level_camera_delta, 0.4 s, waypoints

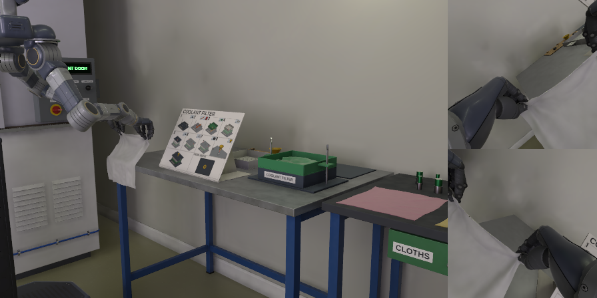R -390 282 1999, 15 90 40, 48 -42 77, 0, tips 12 44 124, 21 46 124, 2 50 127, -13 47 122, -27 49 109. L -550 284 2171, 40 91 14, -78 42 -47, 0, tips 13 -46 124, 22 -52 126, 3 -51 126, -13 -47 122, -28 -49 109. Base. Camera 1270, 0 17 99, 100 1 0

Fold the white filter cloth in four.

R525508522500500500500t510542473i496477487m503484490r500500500l500500500 L524508523500500500500t509458473i497527486m502513493r500500500l500499500 B500500500
